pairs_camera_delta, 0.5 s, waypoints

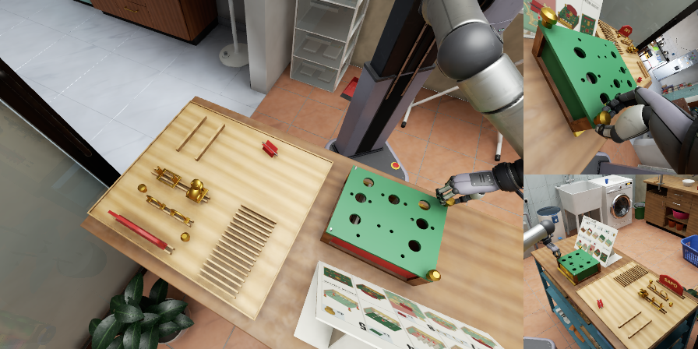R 481 66 671, 3 48 88, -98 -14 11, 19, tips 12 21 104, 20 53 105, 5 52 104, -8 34 49. Base. Camera 748, -3 -48 -88

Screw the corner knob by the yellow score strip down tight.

position x=+2 y=-1 z=-1 rotation rx=+2.3 ry=+33.6 rz=+61.8 grip=-15 thumb thumb_x=+2 thumb_y=+11 thumb_z=-3 index index_x=-1 index_y=-5 index_z=-1 middle middle_x=+0 middle_y=-3 middle_z=-2 ring ring_x=+0 ring_y=+0 ring_z=-1 | base forward=+0 left=+0 turn_left=+0.0
